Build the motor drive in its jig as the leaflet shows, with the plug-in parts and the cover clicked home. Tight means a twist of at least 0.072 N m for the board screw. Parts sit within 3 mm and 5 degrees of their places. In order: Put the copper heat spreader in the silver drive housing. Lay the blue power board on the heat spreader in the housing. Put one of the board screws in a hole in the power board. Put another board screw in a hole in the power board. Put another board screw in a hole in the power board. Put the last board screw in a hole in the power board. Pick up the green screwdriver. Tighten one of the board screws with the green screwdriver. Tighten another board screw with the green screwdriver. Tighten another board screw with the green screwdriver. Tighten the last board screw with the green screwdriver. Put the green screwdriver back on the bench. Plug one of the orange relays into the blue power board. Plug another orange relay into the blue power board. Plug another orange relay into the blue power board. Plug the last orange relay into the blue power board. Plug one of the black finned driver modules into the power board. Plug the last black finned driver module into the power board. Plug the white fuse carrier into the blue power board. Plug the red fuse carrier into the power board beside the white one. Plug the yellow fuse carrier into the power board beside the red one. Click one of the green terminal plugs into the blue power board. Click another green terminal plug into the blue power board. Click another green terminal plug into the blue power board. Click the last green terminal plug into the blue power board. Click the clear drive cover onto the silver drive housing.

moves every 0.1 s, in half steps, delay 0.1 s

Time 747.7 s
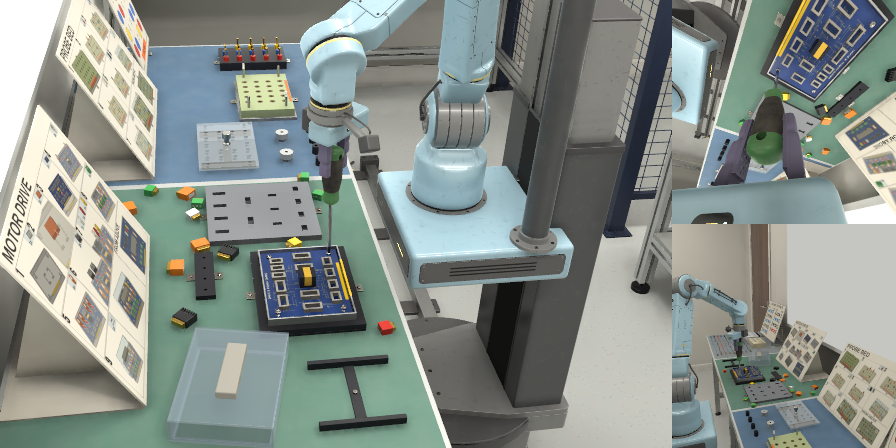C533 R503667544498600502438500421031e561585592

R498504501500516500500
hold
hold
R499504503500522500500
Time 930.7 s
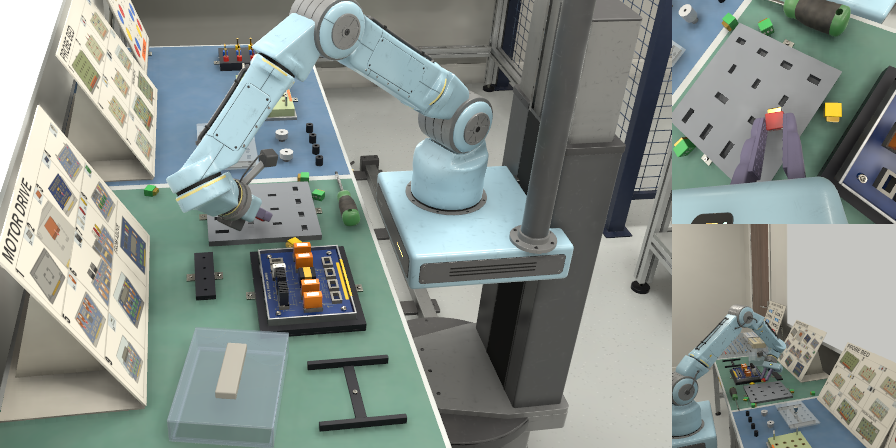C533 R477702568547565559578500438019e502618578

R509496453442464533500e528430577
R508494451439464530500e528436577
R510492450439466525500e530446568
R511490448437466522500e526454569
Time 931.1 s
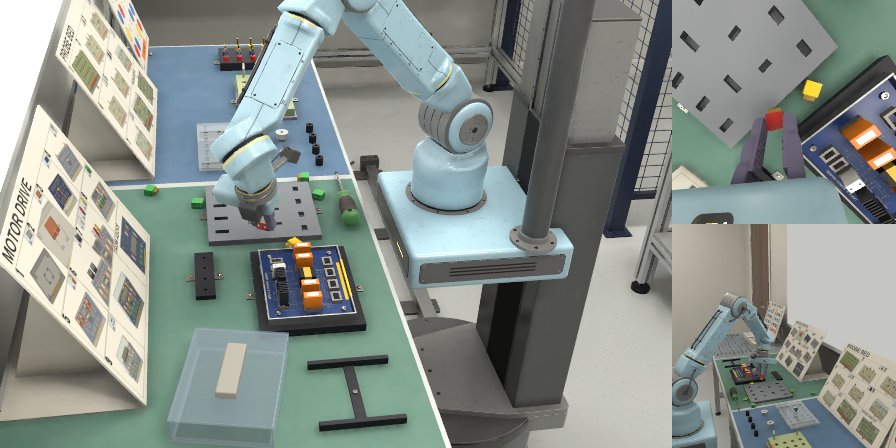C533 R479702557512594531593500463019e509604591

R512490450436464518500
R515490448434464512500
R517488447431464507500
R516488450434464502500
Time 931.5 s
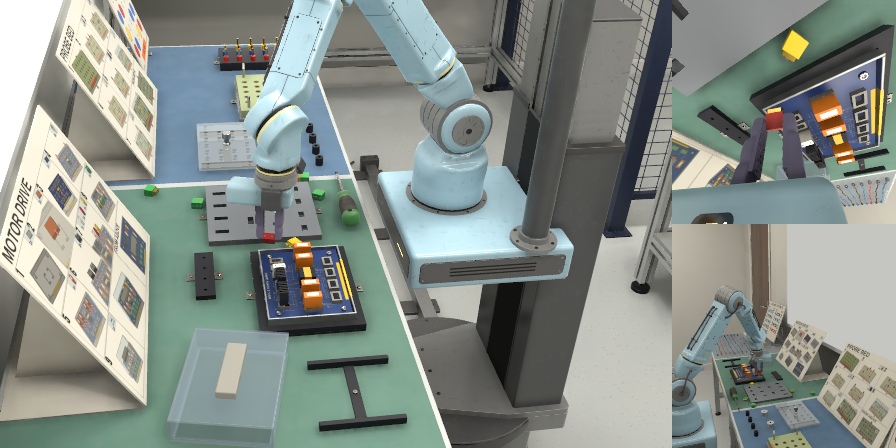C533 R482700546498599485599500490019e513596605

R516488455438466497500
R513490464449474497500
R508500477466484497500
R504512488482492499500
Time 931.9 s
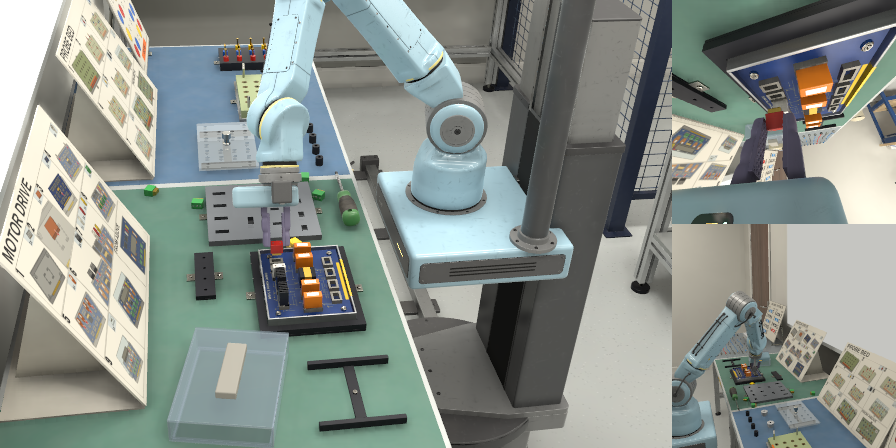C533 R485697537506585448599501512019e502602622

R500520496493496499500
R500514500
hold
R500502500
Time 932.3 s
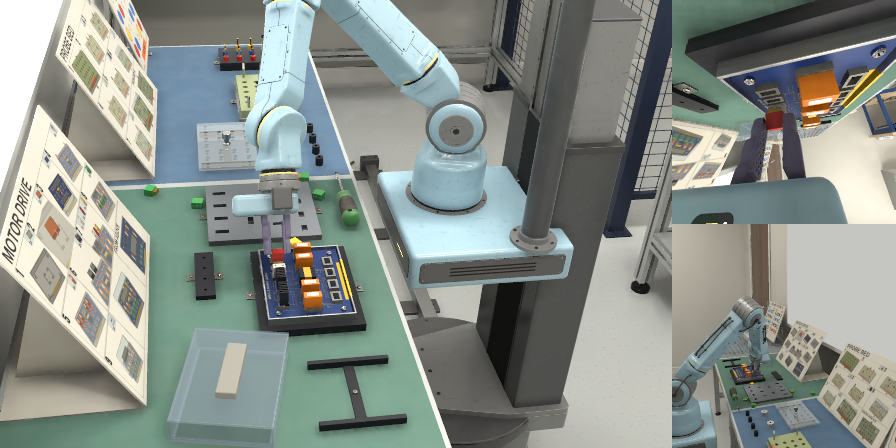C533 R486700536508582444599501515019e496607626

hold
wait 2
R498506501
R498510501
R500510500
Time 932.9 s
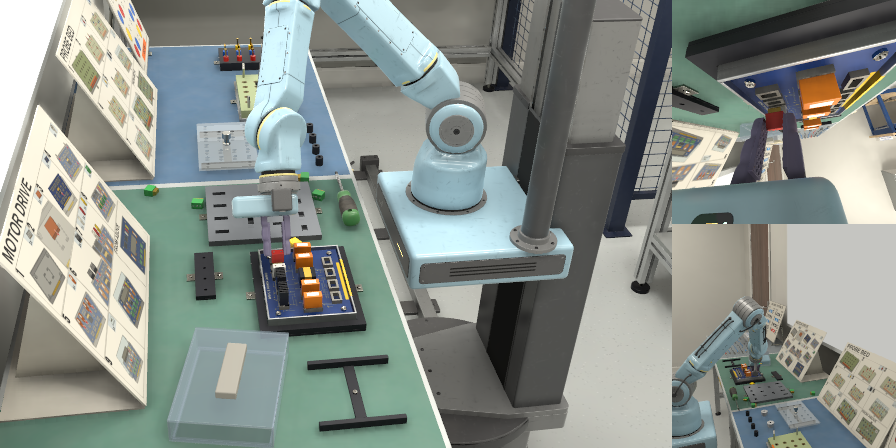C533 R486702536508583444599501515019e496607625

R501508502
R500510500
R500512500
R500514500
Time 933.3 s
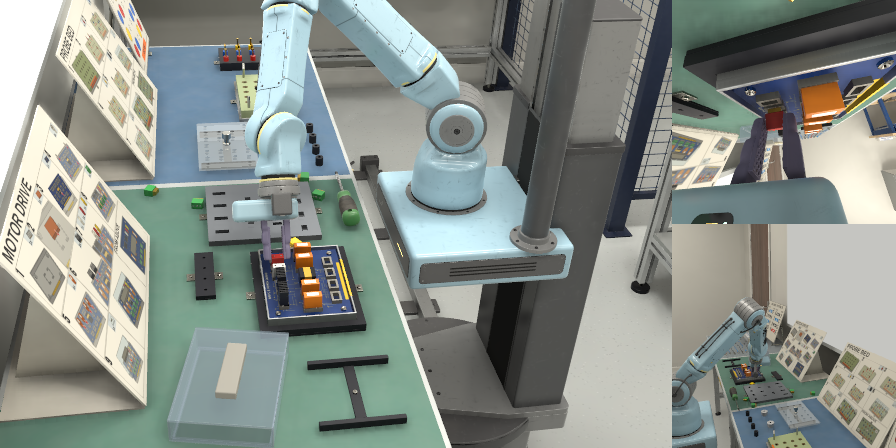C533 R486703536508582444599501515019e495608625

R501518502
R501518502
R500516500
hold
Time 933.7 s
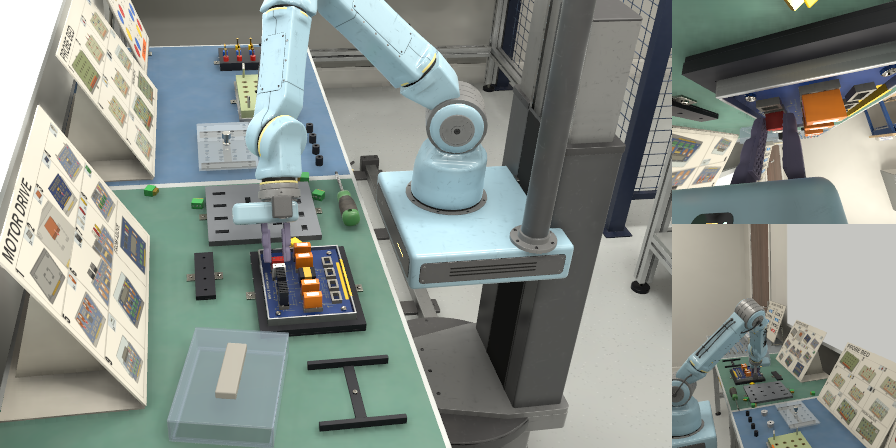C533 R486704536507582443599501515019e494609624

hold
R500508500
R500504500
R500502500
R500498500
hold
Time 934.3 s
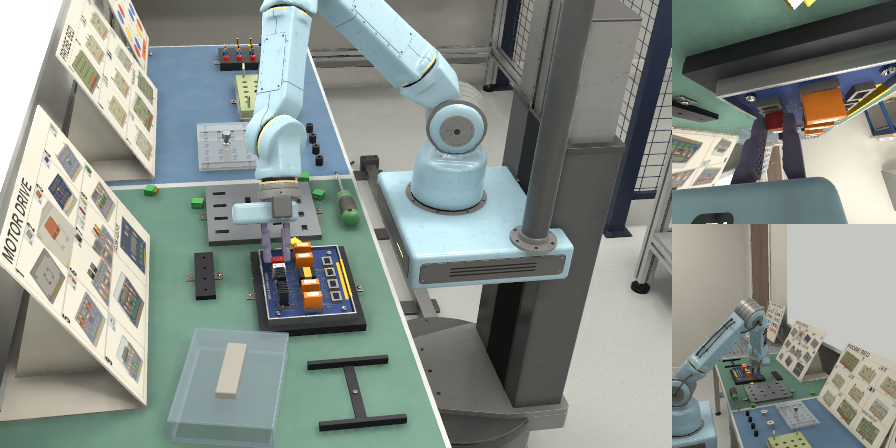C533 R486704536508582444599501515019e494609624

hold
R501498502500500500510
R501498502500500500505
hold
